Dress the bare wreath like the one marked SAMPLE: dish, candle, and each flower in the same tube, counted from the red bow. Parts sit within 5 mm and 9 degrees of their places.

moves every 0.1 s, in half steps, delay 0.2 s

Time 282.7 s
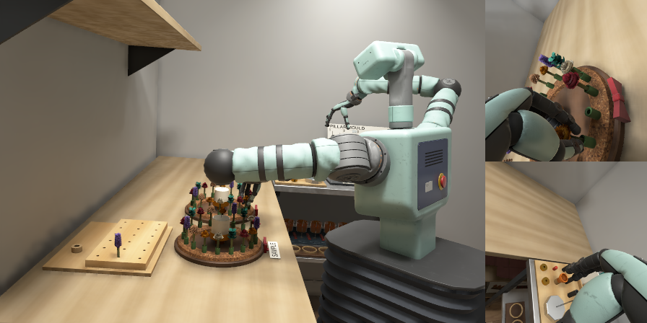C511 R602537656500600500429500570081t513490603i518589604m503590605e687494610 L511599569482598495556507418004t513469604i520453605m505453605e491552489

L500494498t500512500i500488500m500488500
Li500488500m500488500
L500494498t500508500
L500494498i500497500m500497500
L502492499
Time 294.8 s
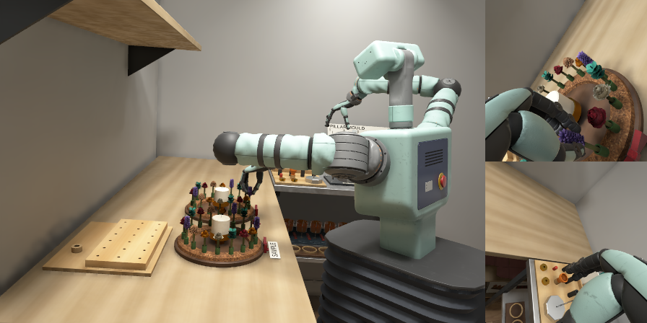C511 R602537656500600500429500570081t513490603i518589604m503590605e687494610 L513592577492600498594507466008t512473604i521452605m505452606e495544510

hold
L501496496t501496499
Lt500499500i500501500m500501500
L500494498t500501500i500499500m500499500
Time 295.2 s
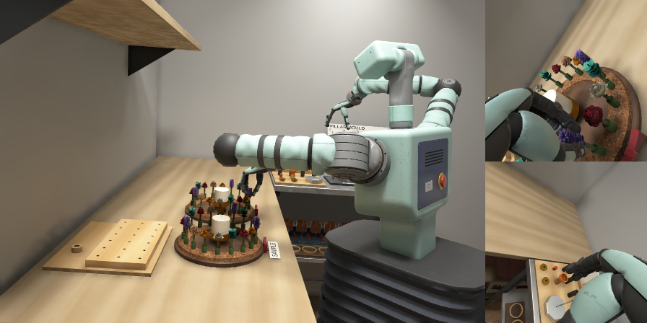C511 R603537656500600500429500570081t513490603i518589604m503590605e687494610 L513593577492600498594507466008t512473604i521452605m505452606e495545510

Lt500501500i500498500m500498500
L500494498t500502500i500498500m500498500
L501492496t500502500i500497500m500497500
L501478496t500505500i500493500m500493500
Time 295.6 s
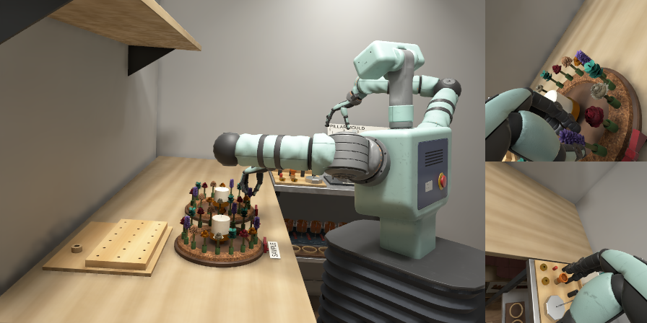C511 R603537656500600500429500570081t513490603i518589604m503590605e687494610 L514592577492600498594507466011t512475605i521451606m505451606e495544510

L500460498t500508500i500490500m500490499
L500442498t500505500
L497434495i499496500
L481442483500496500500
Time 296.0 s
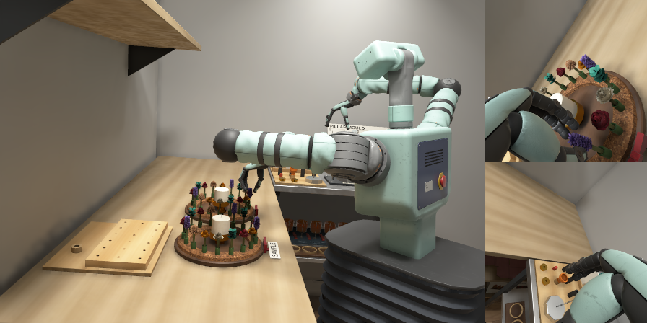C511 R602537656500600500429500570081t513490603i518589604m503590605e687494610 L514588577492600498594507466022t512479605i521444606m505444606e495541510

L460458468500492498500e487484458
L438474450500488498500e481500434
L421488436502484499500e481506417
L414496432502482499500e487510419
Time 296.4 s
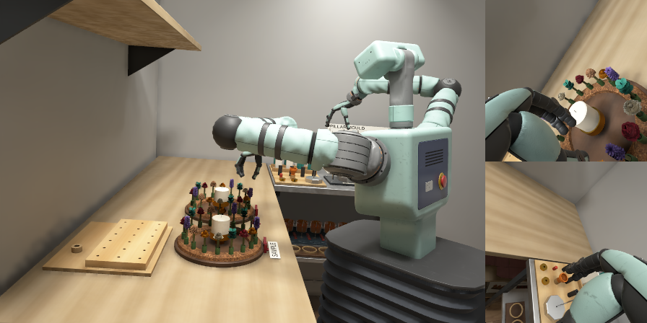C511 R603537656500600499429500570081t513490603i518589604m503590605e687494610 L509576574493600498595506469029t512482605i520440606m505440605e493533505

L414496432500482498500t501500500e491510418
L414496432500482498500
L414498432500482498500
L415498434500482498500
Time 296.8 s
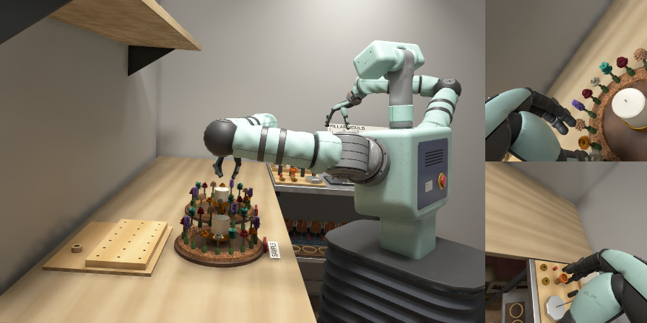C511 R602537656500600500429500570081t513490603i518589604m503590605e687494610 L491575560495600499598505481029t512482605i520440606m505440605e490534486

L415496434500482498500
L415496432502482499500
L415498432502482499500
L417498435500482498500
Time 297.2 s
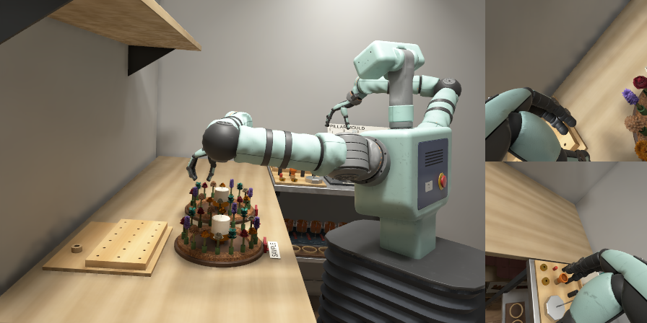C511 R602537656500600500429500570081t513490603i518589604m503590605e687494610 L471575546498600499600502495029t513482605i520440606m505440605e491534470

L424496441500484498500
L441496455502488500500
L462496470501492502500
L483498484500496502500
